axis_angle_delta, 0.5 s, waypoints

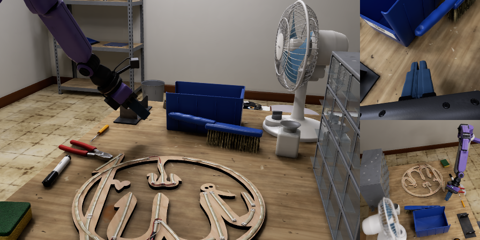R 700 179 81, 69 -6 -72, -8 -100 0, 2. Camera 242 -712 431, 52 78 -35, 84 -54 2

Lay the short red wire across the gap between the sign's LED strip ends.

position: -1.3 -19.4 3.0; rotation: 0.00 0.00 -1.00 8.3; gripper: 0.6
